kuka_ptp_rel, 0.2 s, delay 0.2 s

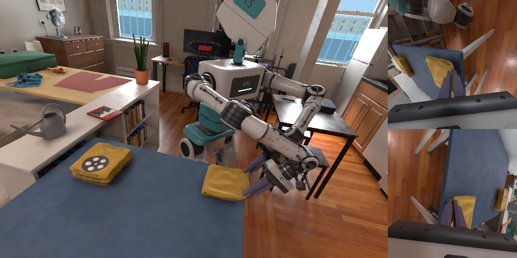R joints 93 14 -121 66 102 -104 -85, 453 -242 847, -39 -52 -76, -59 -49 64, 6. L joints 88 12 -112 89 129 -39 7, 367 -139 846, -28 -62 -73, 60 49 -64, 6. Torso joints 341. Base. Camera 716 -766 1442, -67 54 -51, 59 80 9

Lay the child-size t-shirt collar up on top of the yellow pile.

R: PTP_REL {A1 4.11, A2 3.26, A3 -0.22, A4 5.81, A5 1.73, A6 0.06, A7 2.03}
R: GRIP(4.1)
L: PTP_REL {A1 4.24, A2 -0.95, A3 -0.02, A4 2.82, A5 -0.45, A6 0.70, A7 4.57}
L: GRIP(3.8)
SET_torso({t1 1.2})
